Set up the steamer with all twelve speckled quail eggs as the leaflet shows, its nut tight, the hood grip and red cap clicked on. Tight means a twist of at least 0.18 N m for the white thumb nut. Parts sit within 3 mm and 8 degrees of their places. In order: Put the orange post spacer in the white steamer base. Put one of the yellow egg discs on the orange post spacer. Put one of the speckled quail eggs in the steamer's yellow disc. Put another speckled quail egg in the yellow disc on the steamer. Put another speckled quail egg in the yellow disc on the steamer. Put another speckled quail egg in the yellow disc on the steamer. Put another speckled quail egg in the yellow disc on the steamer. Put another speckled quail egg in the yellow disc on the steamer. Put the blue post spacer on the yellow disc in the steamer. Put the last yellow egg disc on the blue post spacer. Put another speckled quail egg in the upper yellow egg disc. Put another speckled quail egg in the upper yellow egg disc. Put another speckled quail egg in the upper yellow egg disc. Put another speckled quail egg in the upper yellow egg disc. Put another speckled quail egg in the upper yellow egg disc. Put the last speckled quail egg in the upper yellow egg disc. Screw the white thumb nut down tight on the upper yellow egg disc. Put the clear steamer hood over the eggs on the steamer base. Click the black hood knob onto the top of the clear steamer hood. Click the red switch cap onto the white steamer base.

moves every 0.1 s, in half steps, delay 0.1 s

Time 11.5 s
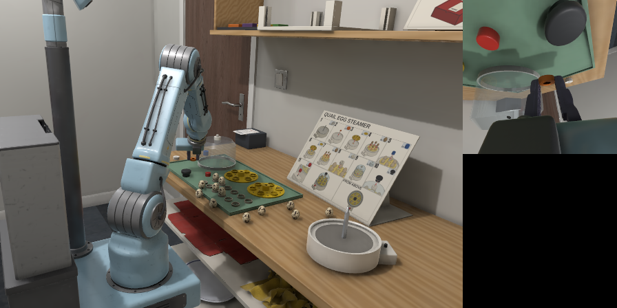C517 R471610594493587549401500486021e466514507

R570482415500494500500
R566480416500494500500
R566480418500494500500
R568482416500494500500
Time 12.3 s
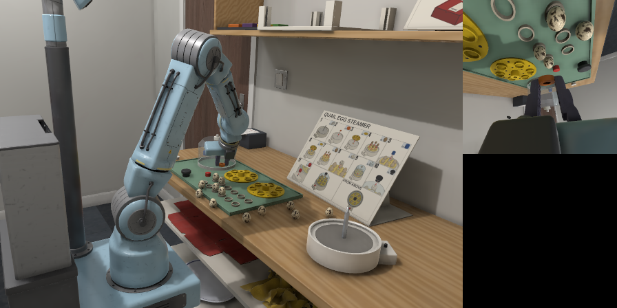C517 R500602557489588547403500477021e479505476

R568482418500494500500
R572480415500494500500
R569480414500494500500
R570482415498494500500
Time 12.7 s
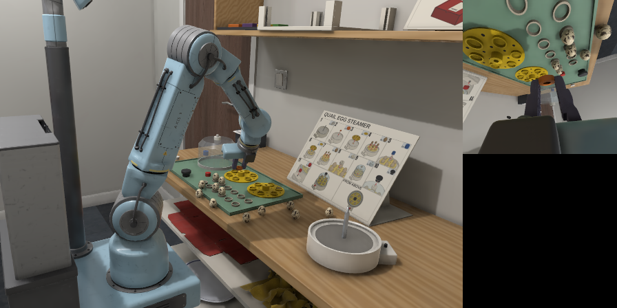C517 R514597539486587547404500472021e479504465

R568484418498494500500
R568482416500494500500
R570482415500494500500
R568482416500494500500e527510464
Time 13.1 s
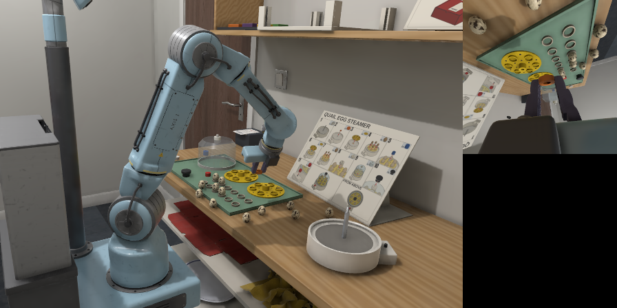C517 R528593520484587546406500467021e480504458

R568484416498494500500
R568482416500494500500
R570482415500494500500
R570482415500494500500
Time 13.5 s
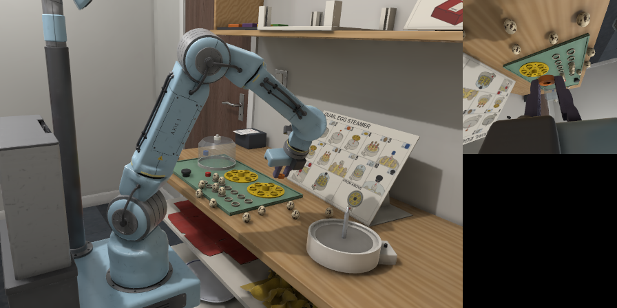C517 R543589501482587545407500462021e486506451

R568482416500494500500
R566484418500494500500e541526461
R568484416500494500500e544532458
R568482416500494500500e545534460
